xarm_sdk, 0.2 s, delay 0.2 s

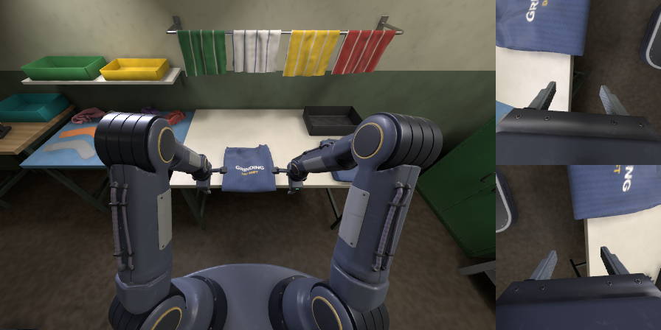R 516 -194 919, 32 0 -95, 95 0 32, 78. L 519 180 920, 32 0 -95, -95 1 -32, 79. Base. Head 0 49. Camera 52 0 1579, 66 0 -75, 0 -100 0
right.set_servo_cartesian([515.8, -194.3, 919.1, 161.6, 0.1, 89.8])
right.set_gripper_position(604)
left.set_servo_cartesian([519.2, 179.7, 919.6, -161.2, 0.1, -90.4])
left.set_gripper_position(607)
base.move(0.0, 0.0, 0.0)
head.move(-0.1, 48.8)

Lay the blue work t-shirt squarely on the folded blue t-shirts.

right.set_servo_cartesian([499.2, -193.7, 889.9, 150.3, -0.5, 89.8])
left.set_servo_cartesian([503.7, 180.7, 891.8, -149.5, 0.3, -90.4])
base.move(-0.2, 0.0, 0.0)
head.move(0.1, 48.7)
